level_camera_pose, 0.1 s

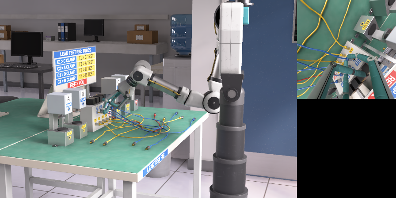R -207 468 2151, -61 76 24, -70 -65 28, 37, tips 0 53 154, 10 3 198, -10 3 198. Base. Camera 562, 0 18 98, 100 0 0
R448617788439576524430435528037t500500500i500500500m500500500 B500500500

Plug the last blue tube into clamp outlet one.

R448617788439576524430435528022i491498497m509499497
